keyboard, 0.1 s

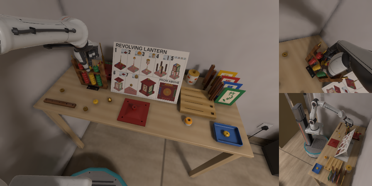R -283 463 595, 1 100 0, -22 0 98, 18, tips 21 47 176, 34 85 177, 9 88 177, -14 61 80, -31 59 72. Camera 622, 2 75 66, 100 -3 0

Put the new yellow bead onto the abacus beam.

> a1 x14 thumb -1 -8 2 index 0 3 2 middle 0 5 1
